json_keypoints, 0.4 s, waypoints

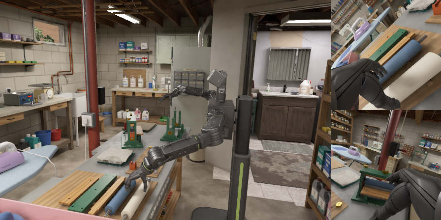R 502 -272 325, 13 52 -84, 95 18 26, 81, tips 13 -10 103, 18 89 104, 3 90 105, -11 90 102, -24 88 86. L 407 677 86, 0 0 -100, -100 1 0, 62, tips 13 -2 104, 17 -77 105, 3 -77 105, -10 -77 102, -23 -79 90. Base. Camera 58 1602 667, 23 -95 -20, -97 -24 2
{"right": {"points": [486.2, -334.9, 426.2, 454.3, -281.6, 311.9, 549.7, -263.3, 338.1], "thumb": [12.5, -10.4, 103.3], "index": [17.7, 89.0, 104.3], "middle": [3.3, 89.6, 105.3], "ring": [-10.5, 89.9, 102.2], "little": [-23.7, 87.9, 85.8]}, "left": {"points": [406.7, 677.1, 205.7, 365.6, 677.6, 85.6, 448.1, 676.6, 85.8], "thumb": [12.8, -1.7, 104.4], "index": [17.5, -76.6, 105.4], "middle": [3.1, -76.9, 104.9], "ring": [-10.4, -76.9, 101.9], "little": [-22.9, -78.6, 90.4]}, "base": [0.0, 0.0, 0.000]}

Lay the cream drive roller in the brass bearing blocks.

{"left": {"points": [407.9, 673.3, 155.8, 366.9, 673.8, 35.7, 449.5, 672.8, 35.9], "index": [17.4, -76.8, 105.4], "middle": [3.1, -77.0, 104.9], "ring": [-10.3, -77.1, 101.9], "little": [-22.9, -78.8, 90.3]}, "base": [0.0, -0.1, 0.000]}
